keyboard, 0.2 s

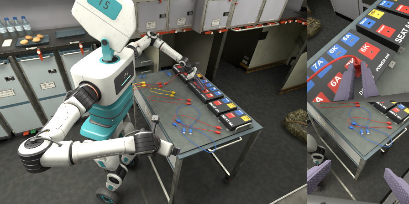R 50 660 498, 28 78 56, 90 0 -44, 128. L 398 846 1181, 64 72 -26, -38 0 -93, 15. Base. Camera 1728, 1 64 77, 100 -1 0

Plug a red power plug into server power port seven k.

L> a1 f15 w1 j1 x15
